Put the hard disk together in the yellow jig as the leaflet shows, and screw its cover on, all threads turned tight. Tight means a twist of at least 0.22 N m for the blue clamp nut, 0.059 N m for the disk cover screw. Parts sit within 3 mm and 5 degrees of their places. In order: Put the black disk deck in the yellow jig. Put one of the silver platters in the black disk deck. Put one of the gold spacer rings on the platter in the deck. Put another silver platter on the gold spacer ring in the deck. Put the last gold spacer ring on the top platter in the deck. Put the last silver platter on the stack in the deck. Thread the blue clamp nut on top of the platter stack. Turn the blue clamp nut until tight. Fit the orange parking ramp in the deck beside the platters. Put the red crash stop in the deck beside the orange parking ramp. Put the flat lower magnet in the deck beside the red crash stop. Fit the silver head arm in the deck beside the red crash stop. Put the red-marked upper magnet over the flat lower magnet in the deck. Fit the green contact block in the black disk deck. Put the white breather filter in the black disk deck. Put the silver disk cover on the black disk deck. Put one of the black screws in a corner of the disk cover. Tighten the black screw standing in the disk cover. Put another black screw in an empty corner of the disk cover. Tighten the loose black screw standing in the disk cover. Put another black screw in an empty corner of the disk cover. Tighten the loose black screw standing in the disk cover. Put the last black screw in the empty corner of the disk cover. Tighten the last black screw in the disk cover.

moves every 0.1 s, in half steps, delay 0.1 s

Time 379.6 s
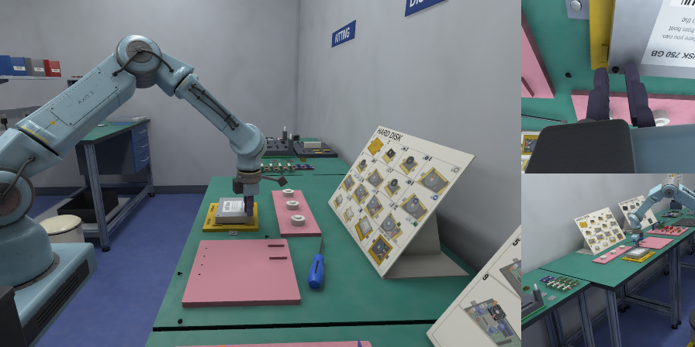C517 R495584447501600500459501591016e429484446

R505500504500388500500
R506500507500386500500
R503498508500384500500
R503498508500384500500e521490457
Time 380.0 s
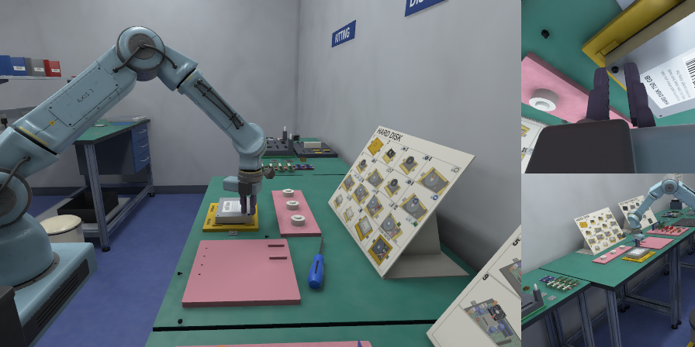C517 R496584448501600499405501530016e433481437

R501498507500386500500
R499500506500388500500
R497500507498386499500
R495500506498384499500
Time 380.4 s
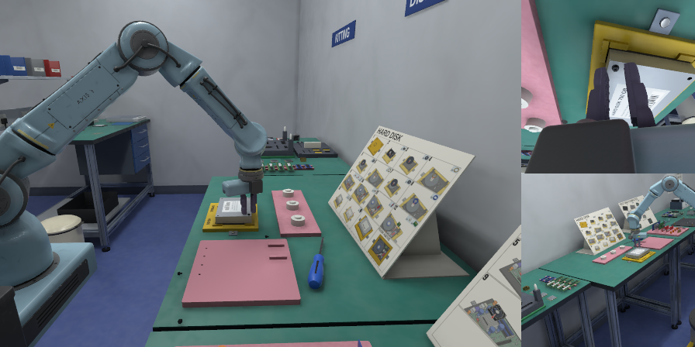C517 R496584449501600500415501447016e437479429

R493500506500386500500e518496460
R495500502500386500500e520498456
R494500499500386500500
R493500501500386500500
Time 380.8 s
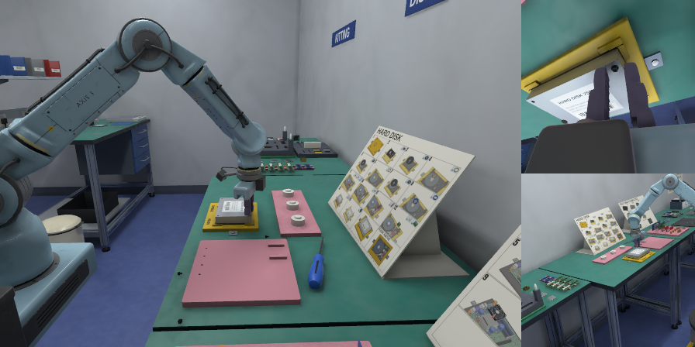C517 R495584450501600500486500401016e441478421

R494500499500388500500
R493500497498386499500
R494500495498384499500
R494500495500386500500e519506458
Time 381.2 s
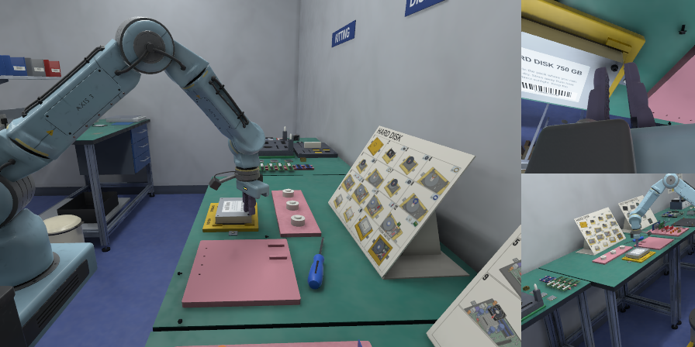C517 R493584450501600499566499425016e444478413

R496502494500388500500e520508456
R499502493500386500500
R501502494498386499500
R501502492498386499500
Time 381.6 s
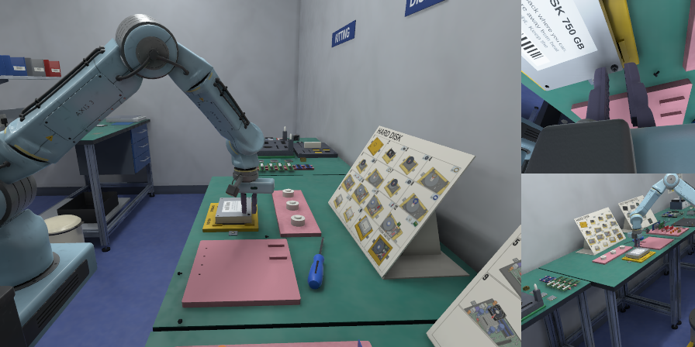C517 R492584448501600499600499502016e448480405

R501500492500388500500
R503500493500390500500
R505502494500392500500e520518465
R506502496500396500500e519520467
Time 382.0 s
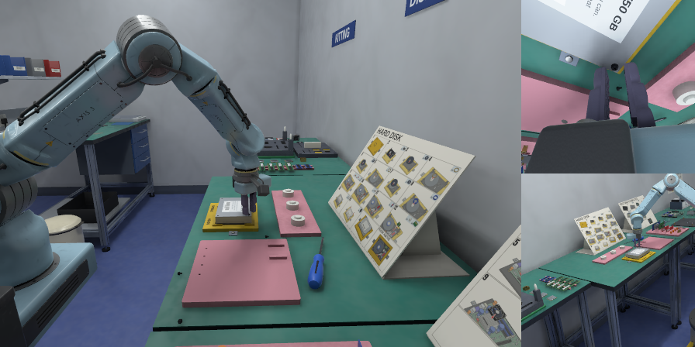C517 R493585447501600499566500575016e452482398

R506502496500404500500
R505502498498414499500
R504504500498434499500
R504506502500456500500
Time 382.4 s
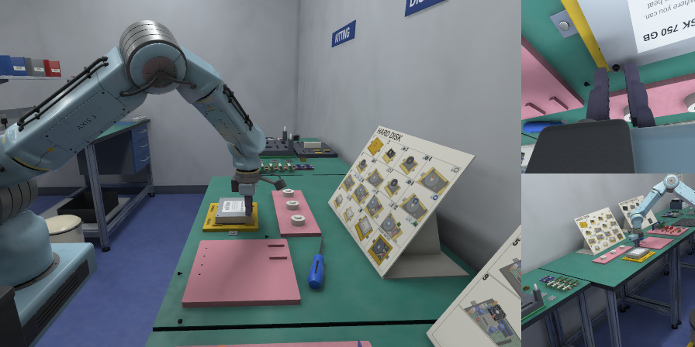C517 R494585446502600499503501600016e455486393

R502506501500478500500
R500502500500492500500
R499500502
hold
